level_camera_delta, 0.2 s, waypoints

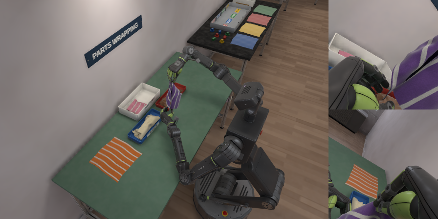R 50 1020 1222, -23 94 -26, -63 -35 -69, 0, tips 13 43 125, 22 47 124, 3 53 128, -13 47 121, -28 49 109. L 21 1251 1176, 31 18 93, 93 14 -34, 22, tips 15 -29 125, 21 -67 125, 4 -66 125, -13 -65 122, -28 -69 110. Base. Camera 1407, -1 73 69, 100 1 0

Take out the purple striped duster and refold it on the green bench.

R500500500t504522492i498492497m502489495r500500500l500500500 L500500500500500500491t500495500i500504500m500505500r500506500l501506500 B500500500
